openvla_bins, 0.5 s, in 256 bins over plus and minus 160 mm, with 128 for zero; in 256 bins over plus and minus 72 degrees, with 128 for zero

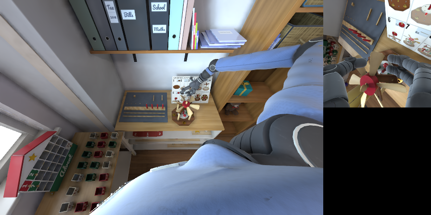R 217 -126 1027, -55 54 64, 75 -1 66, 48, tips 0 -37 159, 15 34 160, -15 35 160. Base. Head -23 53. Camera 974, 0 -60 -80

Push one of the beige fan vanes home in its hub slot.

124 123 107 112 168 160 82 128 128 128 128 128 128 128 128 128 128 128 128 128 128
